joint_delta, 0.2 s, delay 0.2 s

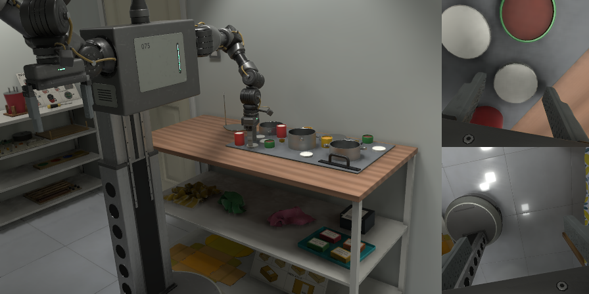R joints -5 128 8 118 -72 34 128, 361 -507 1231, 0 0 -100, 0 -100 0, 110. L joints 90 114 -144 121 -41 -25 -73, 88 546 837, 0 0 -100, 36 -93 0, 68. Torso joints 828. Base. Camera 1183 -969 1438, -61 72 -32, 77 63 -7

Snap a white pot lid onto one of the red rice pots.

R504499499503499500500500 L332395506484684510521500 B500500500
